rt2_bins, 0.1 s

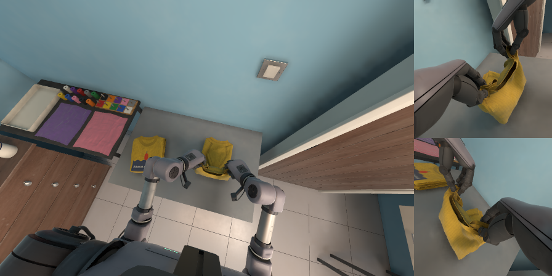R 330 -67 221, -3 13 -99, 83 55 4, 0, tips 17 48 120, 22 61 126, 5 61 126, -11 53 122, -30 54 109. L 327 78 222, -3 -14 -99, -86 50 -4, 0, tips 16 -46 121, 22 -60 126, 5 -58 126, -11 -51 121, -29 -52 110. Base. Camera 214 14 915, 35 9 -93, 25 -97 0

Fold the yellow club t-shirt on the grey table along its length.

0 135 128 127 128 130 126 255 128 128 128 128 128 128 128 128 128 128 128 128 128 128 128 134 128 128 127 131 128 255 128 128 128 128 128 128 128 128 128 128 128 128 128 128 128 128 128 128
